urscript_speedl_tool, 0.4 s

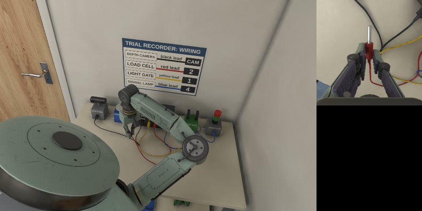R -85 839 731, 0 100 -1, 85 0 53, 12. Base. Camera 933, 4 66 75, 100 -7 0

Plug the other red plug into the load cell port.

speedl(in_tool([0.189, -0.073, 0.026, 0.00, 0.00, 1.21]), a=5)
rq_move(255)
set_base([0.000, 0.000, 0.000])
